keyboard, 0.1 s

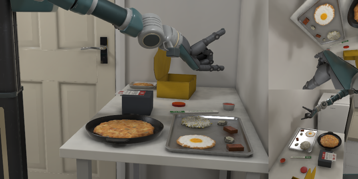R 245 95 994, 96 -22 18, 13 90 41, 72, tips 15 -12 123, 16 106 124, 6 43 74, -10 40 66, -21 39 60. Base. Camera 369, 0 20 98, 100 0 0

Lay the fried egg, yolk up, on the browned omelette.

> d3 f7 s5 i8 e5 j3
